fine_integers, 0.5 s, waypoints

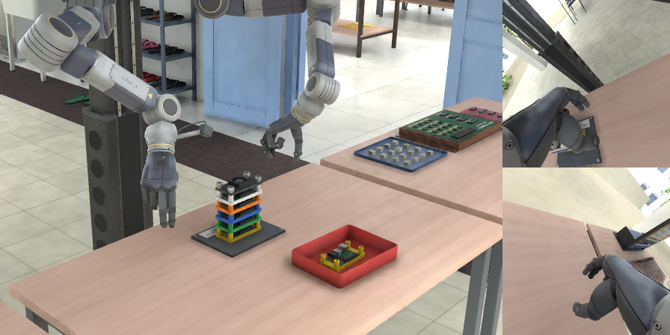R 437 -279 968, 0 0 -100, 73 -68 0, 57, tips 15 11 124, 24 83 125, 7 83 125, -10 40 66, -22 39 59. L 384 171 975, 0 0 -100, 98 21 0, 57, tips 15 -11 124, 24 -83 125, 6 -83 125, -10 -40 66, -21 -39 59. Base. Camera 1613 -1261 1686, -64 68 -37, 72 69 1
43687,-27855,96808,-28801,-12484,5,5742,1508,1056,12425,2368,8279,12512,652,8318,12494,-995,4030,6620,-2159,3856,5893,38395,17090,97541,19714,24444,34,5739,1483,-1059,12449,2370,-8322,12525,610,-8275,12507,-990,-3994,6597,-2149,-3886,5944,0,0,0

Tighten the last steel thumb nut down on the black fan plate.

43717,-27929,96772,-28847,-12444,-6,5753,1452,1026,12423,2376,8313,12514,649,8323,12489,-1000,4030,6627,-2137,3858,5902,38665,18882,96823,16131,26918,-96,5777,1513,-1099,12448,2349,-8352,12511,606,-8350,12567,-991,-3999,6614,-2072,-3929,5967,44,2,1
